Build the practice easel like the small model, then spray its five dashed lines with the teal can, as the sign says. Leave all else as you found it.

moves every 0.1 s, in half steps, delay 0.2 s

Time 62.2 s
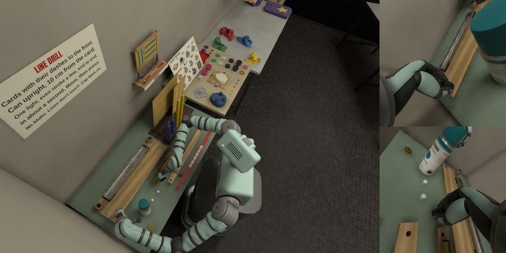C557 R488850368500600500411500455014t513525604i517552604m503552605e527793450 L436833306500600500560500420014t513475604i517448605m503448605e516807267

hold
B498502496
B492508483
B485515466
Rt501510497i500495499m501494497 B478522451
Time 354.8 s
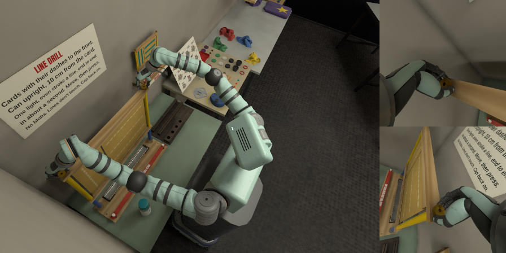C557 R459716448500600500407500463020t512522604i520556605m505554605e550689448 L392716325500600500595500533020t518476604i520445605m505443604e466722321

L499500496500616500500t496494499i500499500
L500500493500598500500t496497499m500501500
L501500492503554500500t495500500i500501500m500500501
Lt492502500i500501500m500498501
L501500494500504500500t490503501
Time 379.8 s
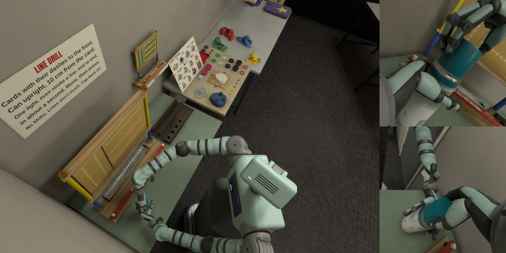C557 R465824322500600500516500401050t512509605i519571606m504572606e517770386 L464841327488510599599500512072t513508604i518410604m504437606e555808267

Rt503534491 Lt501466499m500512496
Lm500513495
Lt500475499m500514495
hold
hold
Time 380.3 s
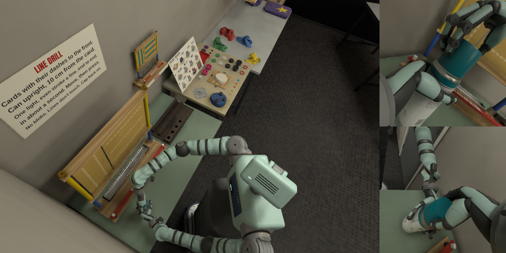C557 R465824322500600500516500401050t512509605i519571606m504572606e517770386 L464841327488510599599500512054t513495605i517420606m504437605e555808267

R504494495
R504490495
R502484496
R503478498
R505472497
R504466495
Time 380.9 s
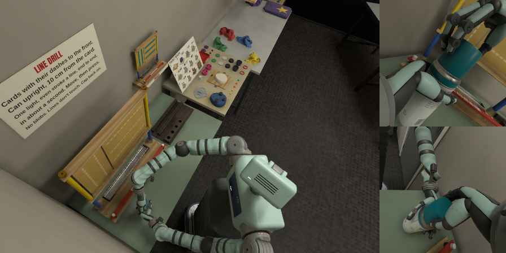C557 R465823322500600501516501401050t513509605i519571606m504572606e517770386 L463841327488510599599500512054t513495605i518420606m504437605e555809267

R502468499
R502468499
R502468499
R503466500t504534491i498479497 Lt502474499i500513502m500513496
R503464500
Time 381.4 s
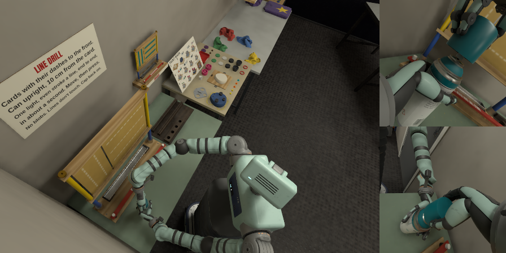C557 R465815321500600500516500401050t513509605i519571606m504572606e516767388 L464841327488510599599500512054t512495605i517420606m504437605e555808268

R503466500
R502478499
hold
hold
hold
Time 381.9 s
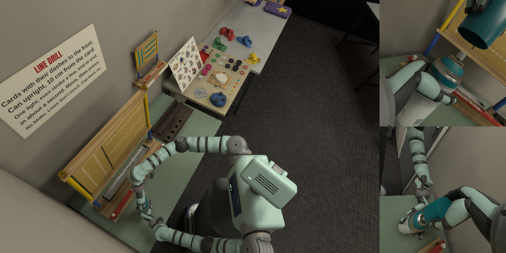C557 R465808321500600500516500401050t514509605i518571606m503572606e515763389 L464841327488510599599500512055t512495605i518418606m503437606e555808267

hold
hold
R504496499
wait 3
R518496497501510502500
R535494495501522502500
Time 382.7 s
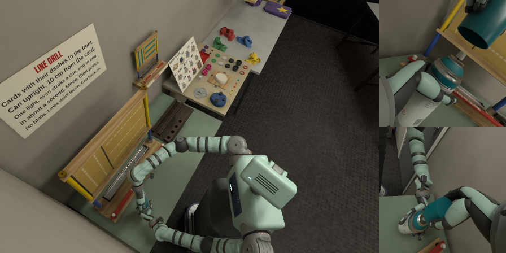C557 R465808321500600500516500401050t514509605i518571606m503572606e515763389 L464841327488510599599500512055t512495605i518418606m503437606e555808267

R547496501500530500500t501534491 Lt503475499i498514502m501512497
R553504507500532500500
R556514514500532500500
R554522521500534500500
R554532528502534499500
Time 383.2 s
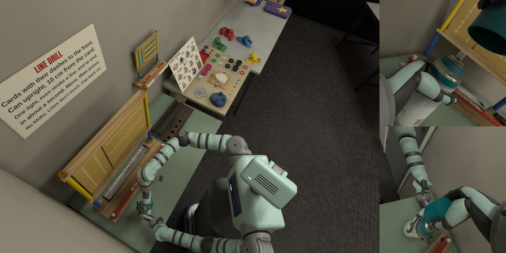C557 R474809321499600501495501400049t513509605i518571606m503572606e518765401 L464841327488510599599500512055t513495605i517418606m503437606e555808267

R554540535502534499500
R554548543502534499500
R550554548503534500500
R546560551504534499500 Lt501475498i500514502m500511496
R538564551504534499500
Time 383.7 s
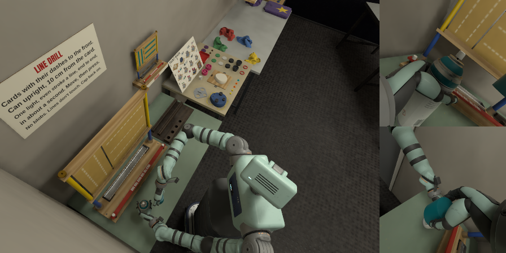C557 R488819330500600502463502407049t513509605i518571606m503572606e527769416 L464841327488510599599500512055t513495605i517418606m504437606e555808268

R529564548503534500500
R517564545501534502500 L502492499
R497566541501532502500 L500474497
R479566537500532503500 L500454497e504506461
R459566529498534504500 L503442498e499504447
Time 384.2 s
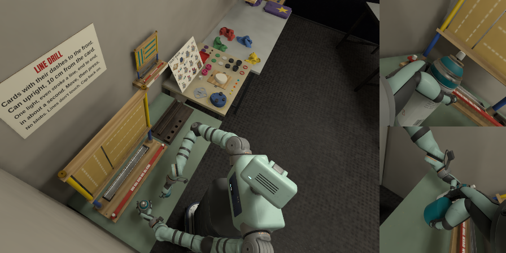C557 R497837343500600504435503424049t513509605i518571606m503572606e541780426 L464841328488510599599500512052t512494605i517419606m503438606e555808267

R447566522499532506500 L503436498
R456560514499522506500 L503438498
R473552507500514503500 L503448498
R488542504 L503468500
R497528500 L503486500
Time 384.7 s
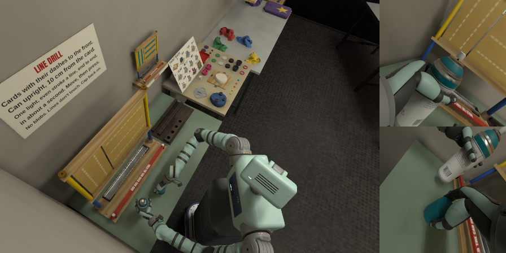C557 R487856351499600503416501445049t513509605i518571606m503572606e547791421 L464827327488510599599500512052t512494605i517419606m503438606e556809254

R502512499
hold
R502496499500500503500
hold
hold
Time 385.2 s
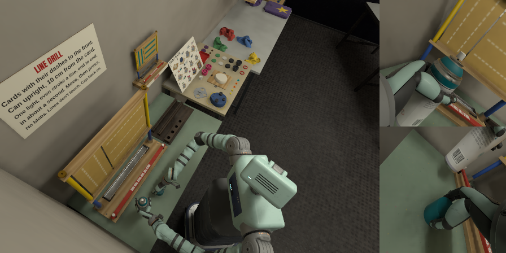C557 R485863352499600503415500447049t513509605i518571606m503572606e548794418 L464824328488510599599500512052t512494605i517419606m503438606e555808251

hold
hold
L503496498
hold
L503496498
hold
Lt502477499i500512502m501510497
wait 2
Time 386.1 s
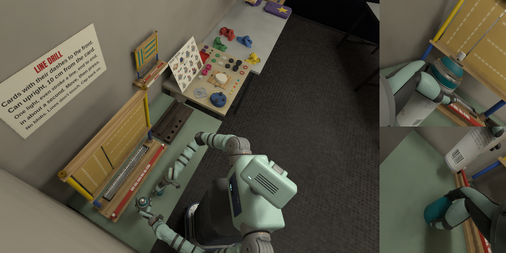C557 R485863352498600502415499447049t513509605i518571606m503572606e549795418 L464824327488510599599500512052t512494605i517419606m503438606e555808251

Le505506514
Le512510524
L503496498498500501500
hold
hold
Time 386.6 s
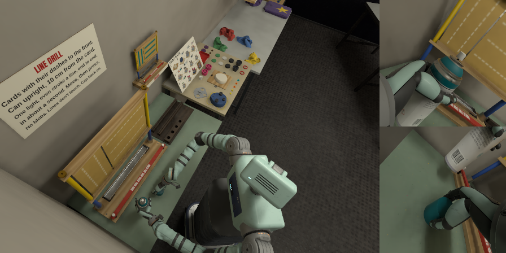C557 R485863352498600502415499447049t513509605i518571606m503572606e549795418 L464824327489510599599500511053t512494605i518418606m504438606e556809254

R502500499 L502496499
R502502499t502526495i498484498m501490498
Rt501509500i499495500m500497500
Rt500499500i500501500m500501500
R504498499t500499500i501501500 Lt504476499i499512502m500510498
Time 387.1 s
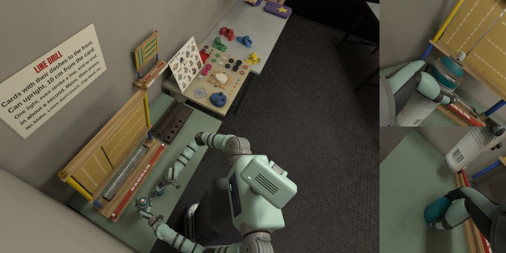C557 R485864352498600502415499447050t513509605i518572606m503572606e549795418 L464824327488510599599500512053t512494605i518418606m504438606e557810254

Rt500499500i501502500m500502500
Rt500499500i500502500m500503500
Rt500494499i500506500m500506500
Rt500488499i500511500m500511500
Rt500487500i500511500m500512500
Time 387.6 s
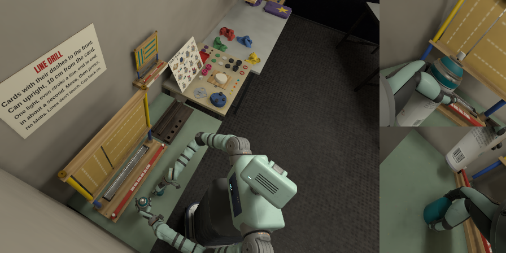C557 R485864352498600502415499447056t513506605i518575606m503575606e549795418 L464824327488510599599500512054t513494605i517418606m503438607e557810254

Rt500491500m500507499
Rt500497500m500501499
Ri499499500
R502492499 L505496494
R502470499 L519496467502492503500
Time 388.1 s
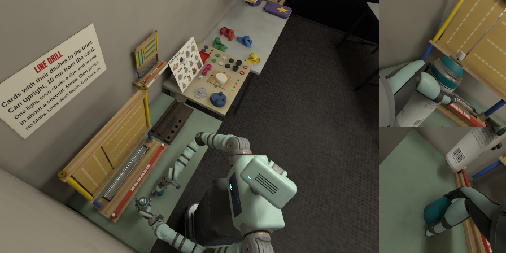C557 R485864352498600502415499447079t513493604i518585606m503585605e549795418 L464824327488510599599500512054t513494605i517418606m503438607e557810254

R499446496i500502499 L532494438506484508500
R496428481498500504500 L543494419508478511500
R490418465494498509500 L549496410510476510500
R486418449490498514500 L549496407510476510500
R481420438485498518500 L548496408511474512500
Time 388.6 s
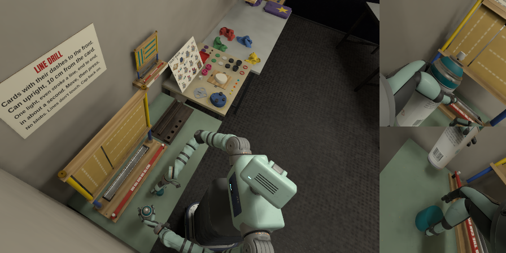C557 R484852349496600501415497447076t513494604i517581607m503585605e547792420 L470824313475505597597505525054t513494605i517418606m503438607e569815251

R479422434485498520500 L545494407511474512500
R477422433487498519500 L539492412509476509500
R477424433487496519500 L511484439505482504500t501476499i500512502m500508498
R479424432485496520500 L487478468502488499500
R479424434485498520500 L485484489500494497500
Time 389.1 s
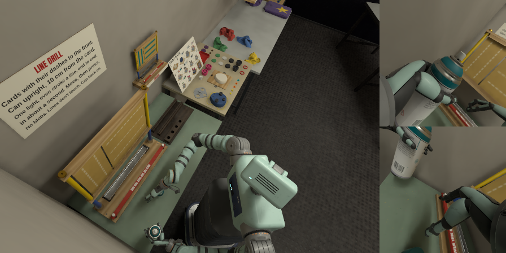C557 R477830331479597489418476447076t513494604i517581607m503585605e543793414 L481823288454495589588510546053t513494605i517418606m503438607e593820256

R479424434485498520500
R480424433485496520500
R481424435487496519500e472492453
R482428439487498519500e472490453 Lt504475499
R484436445488498518500
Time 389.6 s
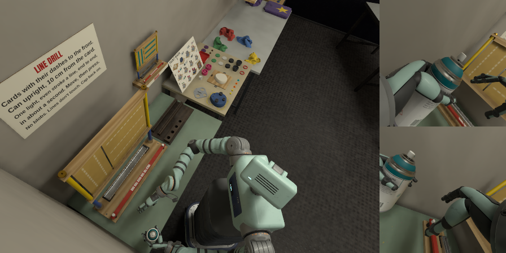C557 R470810312463589475426455449076t513494604i517581607m503585605e537794402 L478820286450495587586509550053t511494605i517418606m503438607e592820254

R490462468492498510500 L502496499
R498484490
hold
hold
hold
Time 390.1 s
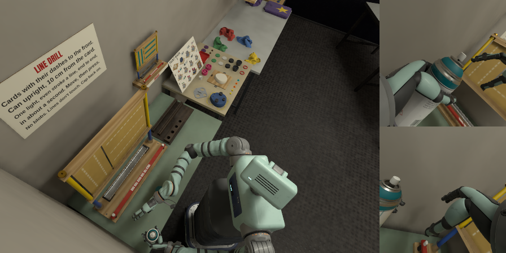C557 R467799302455583468432445452076t513494604i517581607m503585605e532792394 L478820286451495587586508550053t511494605i517418606m503438607e592820254

hold
L501496502
L502496503499500498500
hold
hold
B501500499
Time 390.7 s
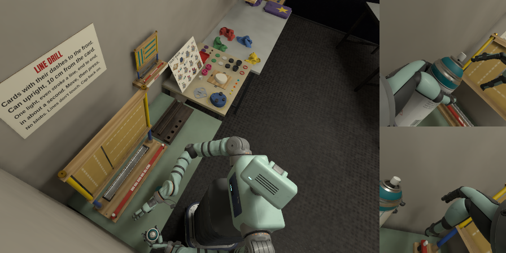C557 R467799302455583468432445452076t513494604i517581607m503585605e532792394 L478820286451495587586508550053t511494605i517418606m503438607e592820253

B507500490
B519500473
B530499457
B538499446
L488504504 B542499441
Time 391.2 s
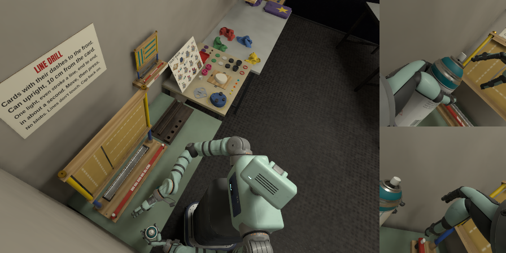C557 R464798307453583470431444454076t513494604i517581607m503585605e531792396 L475820290454495589588509546053t512494605i517418606m503438607e586819253

B540499444
B532499455
B520499470
hold
hold
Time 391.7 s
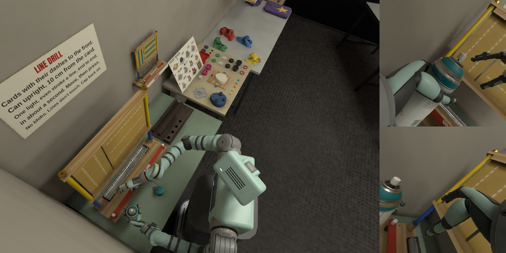C557 R440800336449584480422445469076t513494604i517581607m503585605e527792409 L448821317472495596596507528053t512494605i517418606m503438607e552820258

hold
hold
hold
Lt505475499
hold
